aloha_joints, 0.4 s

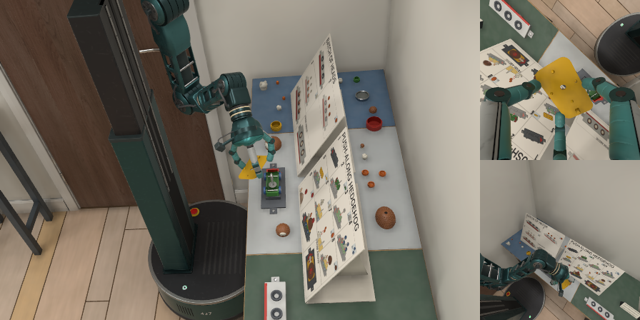R joints 40 -5 138 -27 -84 -147, 305 -261 241, 18 -22 -96, -16 95 -25, 73, tips 0 -43 152, 42 24 152, -37 21 152. Torso joints 818. Base. Camera 450 -1311 1417, -12 67 -73, 99 5 -12
[0.700, -0.083, 2.417, -0.466, -1.467, -2.566, 0.49, 0.000, -0.043, 0.152, 0.042, 0.024, 0.152, -0.037, 0.021, 0.152, 0.818, 0.000, 0.000, 0.000]

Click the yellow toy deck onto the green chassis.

[0.630, -0.117, 2.399, -0.474, -1.440, -2.544, 0.39, 0.000, -0.039, 0.152, 0.030, 0.017, 0.151, -0.030, 0.017, 0.151, 0.818, 0.000, 0.000, 0.000]
